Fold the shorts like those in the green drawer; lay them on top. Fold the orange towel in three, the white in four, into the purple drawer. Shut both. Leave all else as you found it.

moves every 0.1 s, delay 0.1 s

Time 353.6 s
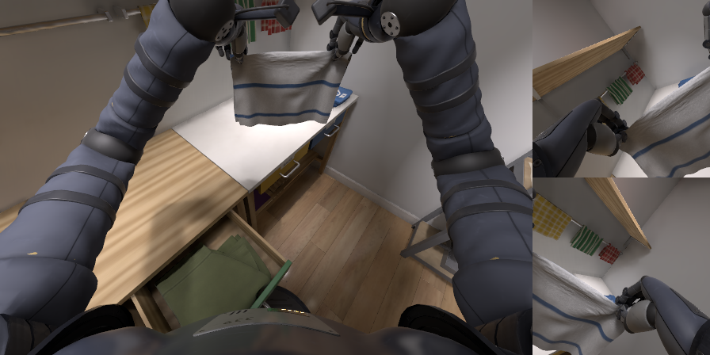C552 R539538369500587550500450587000t514546621i524554625m505558627r488555620l473550609e595565306 L485539369500587550500550413000t513455622i523448626m503446626r488450619l473451609e423562316 E500552

hold
hold
hold
hold
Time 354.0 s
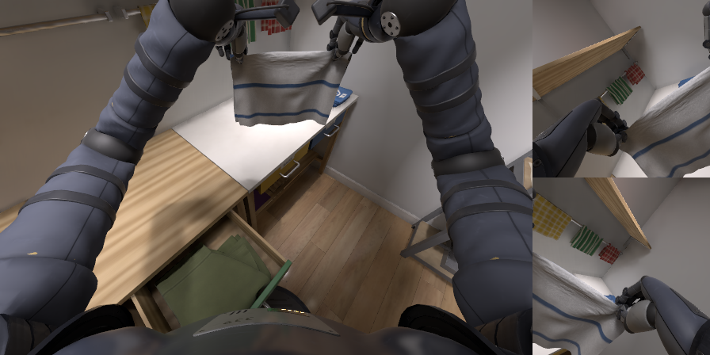C552 R539538369500587550500450587000t514546621i524554625m505558627r488555620l473550609e595565306 L485539369500587550500550413000t513455622i523448626m503446626r488450619l473451609e423562316 E500552

hold
hold
hold
hold
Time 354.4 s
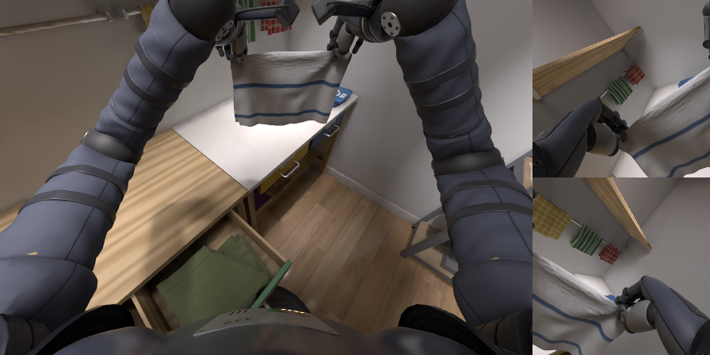C552 R539538369500587550500450587000t514546621i524554625m505558627r488555620l473550609e595565306 L485539369500587550500550413000t513455622i523448626m503446626r488450619l473451609e423562316 E500552

hold
hold
hold
hold
R495507501498501500500 L495507507498503500500
